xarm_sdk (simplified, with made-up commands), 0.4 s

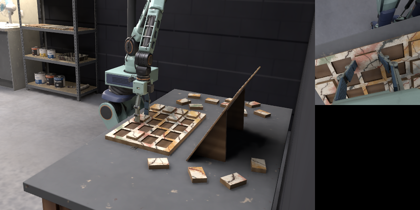R 229 -304 40, -1 1 -100, 2 100 1, 82. Base. Camera 873 -1581 599, -38 86 -33, 91 42 4
arm.set_servo_cartesian([229.0, -303.6, 40.0, 179.7, -0.5, 178.8])
arm.set_gripper_position(504)
base.move(0.0, 0.0, 0.0)

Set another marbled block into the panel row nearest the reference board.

arm.set_servo_cartesian([228.6, -301.0, 64.4, 179.6, -0.6, 178.8])
arm.set_gripper_position(417)
base.move(-0.2, 0.2, 0.0)
